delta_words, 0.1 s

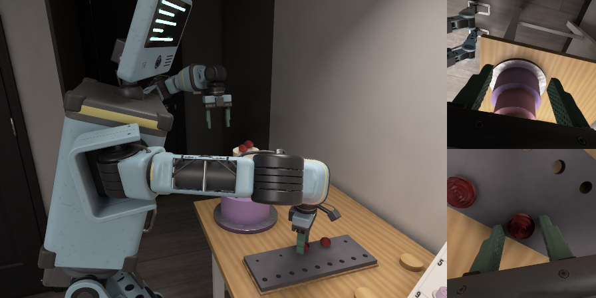R 232 575 779, 0 100 0, -47 0 -88, 46. L -24 323 1244, 4 99 -15, 96 0 29, 70. Base. Camera 1478, 0 33 95, 100 1 0

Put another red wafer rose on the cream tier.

R right 0 close 4 L right 0 B500500500
